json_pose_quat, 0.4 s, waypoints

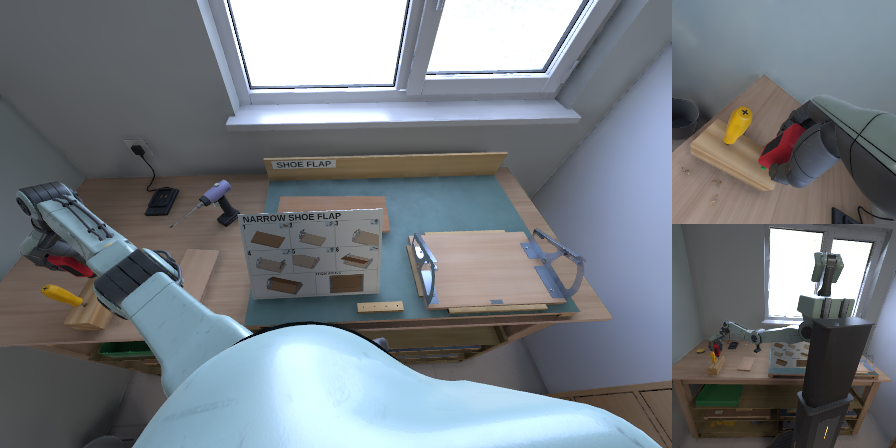R 674 555 169, 0 -1 -100, 29 96 -1, 43, tips 19 24 149, 31 86 150, 7 86 150, -13 51 67. Base. Head -20 52. Camera 101 -25 799, 57 -21 -79, -34 -94 0
{"arm": {"position": [0.674, 0.555, 0.169], "rotation": [0.000, 0.146, 0.989, -0.007], "gripper": 0.043, "thumb": [0.019, 0.024, 0.149], "index": [0.031, 0.086, 0.150], "middle": [0.007, 0.086, 0.150], "ring": [-0.013, 0.051, 0.067]}, "base": [0.000, 0.000, 0.000], "head": [-0.343, 0.916]}

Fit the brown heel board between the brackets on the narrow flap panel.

{"arm": {"gripper": 0.070, "thumb": [0.020, 0.011, 0.149], "index": [0.031, 0.102, 0.150], "middle": [0.008, 0.101, 0.150], "ring": [-0.013, 0.049, 0.078]}, "head": [-0.345, 0.916]}
